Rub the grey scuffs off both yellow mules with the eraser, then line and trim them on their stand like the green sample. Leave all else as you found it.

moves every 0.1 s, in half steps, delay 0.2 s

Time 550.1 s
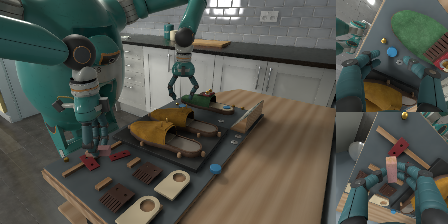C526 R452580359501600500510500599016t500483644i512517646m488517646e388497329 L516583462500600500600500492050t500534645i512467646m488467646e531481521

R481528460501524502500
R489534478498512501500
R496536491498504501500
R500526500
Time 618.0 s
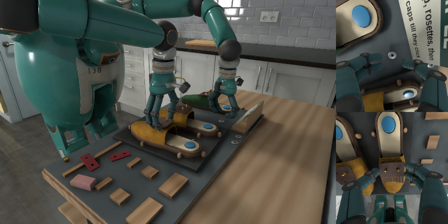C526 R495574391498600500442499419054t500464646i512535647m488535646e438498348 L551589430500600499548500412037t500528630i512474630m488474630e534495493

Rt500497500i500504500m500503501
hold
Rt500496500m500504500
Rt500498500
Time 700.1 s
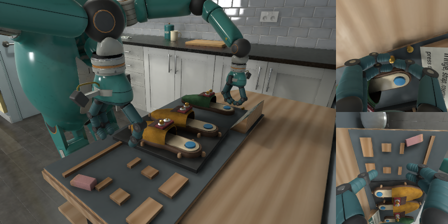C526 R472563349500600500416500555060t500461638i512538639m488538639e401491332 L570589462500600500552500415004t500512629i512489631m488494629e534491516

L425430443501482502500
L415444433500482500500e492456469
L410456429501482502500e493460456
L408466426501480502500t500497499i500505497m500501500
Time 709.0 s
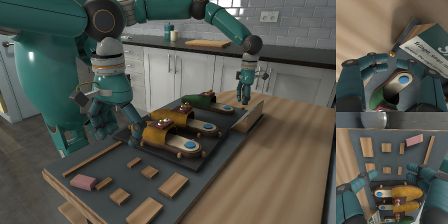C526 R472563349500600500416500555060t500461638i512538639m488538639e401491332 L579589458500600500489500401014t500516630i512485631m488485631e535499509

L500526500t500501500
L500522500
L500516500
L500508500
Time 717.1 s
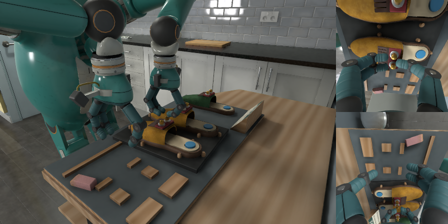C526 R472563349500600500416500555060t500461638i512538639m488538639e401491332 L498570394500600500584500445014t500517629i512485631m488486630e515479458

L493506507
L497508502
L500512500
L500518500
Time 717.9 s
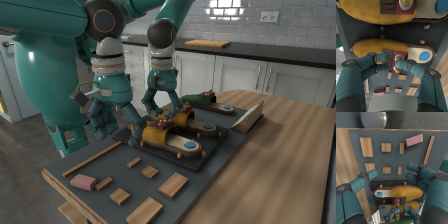C526 R472563349500600500416500555060t500461638i512538639m488538639e401491332 L497573395501600499584499446012t500514626i512485631m488486630e515479458

hold
Lt500504508
Lt500505509
Lt500506510
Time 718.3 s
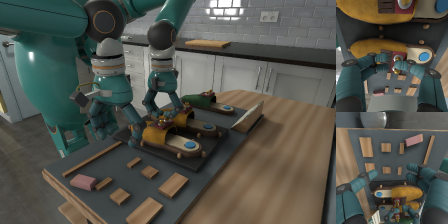C526 R472564350500600500416500555060t500461638i512538639m488538639e401491332 L498574395501600498584498446011t500513624i512485631m488486630e515480458

L493522507t500513511i500494500m500494500
L496504508t500523510i500486500m500486500
L501482512t500535512i500478507m500478507
L520454520t500542513i500482508m500482508
L536434533t500536508i500488507m500487507
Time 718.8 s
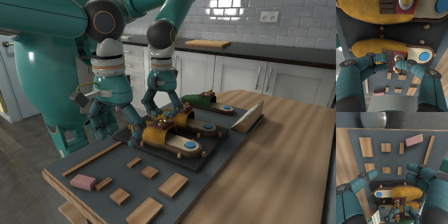C526 R472564350500600500416500555060t500461638i512538639m488538639e401492332 L496573396500600499584499445026t500521629i512478631m488478630e516478459

L551442554t500502501
L565462574t500487498m500498501
L572484581t500484499
L574500583t500490498e529490585
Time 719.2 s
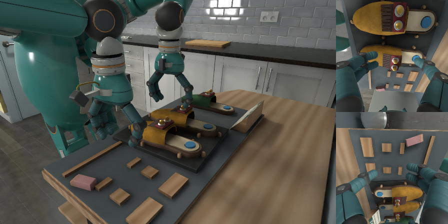C526 R472563349500600500416500555060t500461638i512538639m488538639e401491332 L506561405500600500584500446074t500553640i512463639m488462638e522471474

L570510585
L568510584
L562512581
L554514572
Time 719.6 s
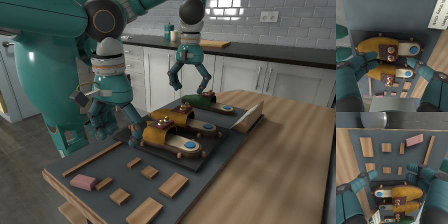C526 R472563349500600500416500555060t500461638i512538639m488538639e401491332 L521560424500600500584500446060t500540638i512463639m488462638e528470493

L542512556
L530508542
L521504529
L512502516
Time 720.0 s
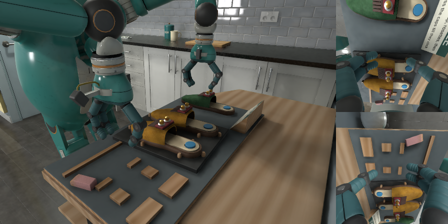C526 R472563349500600500416500555060t500461638i512538639m488538639e401491332 L532563439500600500584500445060t500539637i512463639m488462638e530472506

L505502507
L501502502
hold
hold
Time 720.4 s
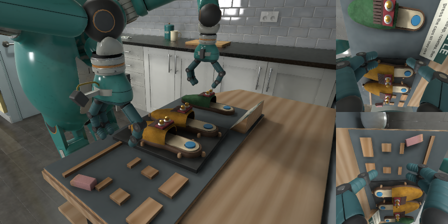C526 R472563349500600500416500555060t500461638i512538639m488538639e401491332 L534563442500600500584500446060t500539637i512463639m488462638e530472509

hold
hold
hold
hold
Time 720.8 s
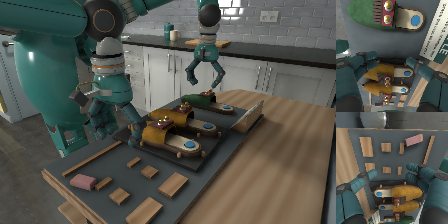C526 R472563349500600500416500555060t500461638i512538639m488538639e401491332 L534563442500600500584500446060t500539637i512462639m488462638e530472509

hold
hold
hold
hold
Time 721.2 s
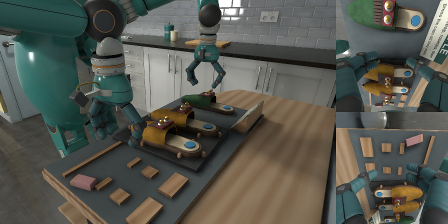C526 R472563349500600500416500555060t500461638i512538639m488538639e401491332 L534563442500600500584500446060t500539637i512463639m488462638e530472509

done
